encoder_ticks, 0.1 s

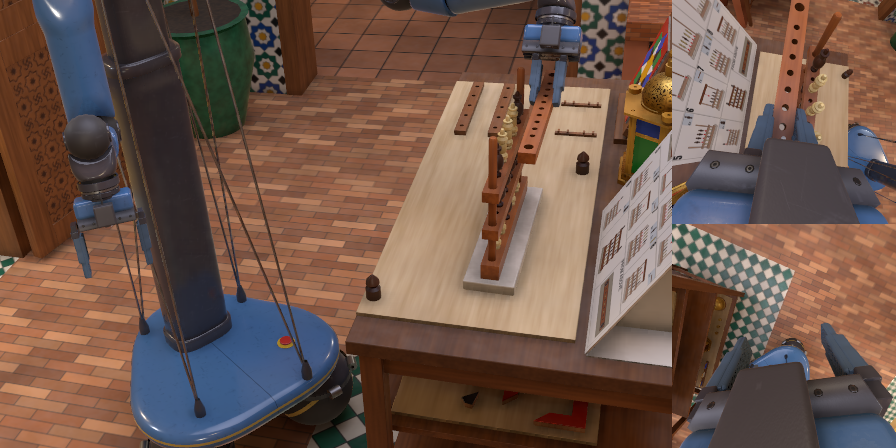R joints 23 -4 127 0 -106 0, 416 -358 968, 27 -11 -96, -39 -92 0, 94. L joints 21 60 46 41 -95 -71, 763 326 1142, 36 -56 -74, -84 -54 0, 28. Torso joints 741. Base. Camera 1723 -819 1890, -68 48 -55, 62 78 -8
2310,2004,3487,2049,847,2051,94,2292,2728,2577,2516,970,1239,28,741,0,0,2048

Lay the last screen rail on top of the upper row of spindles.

2312,2003,3489,2050,847,2049,94,2292,2720,2604,2518,956,1251,0,741,0,0,2048
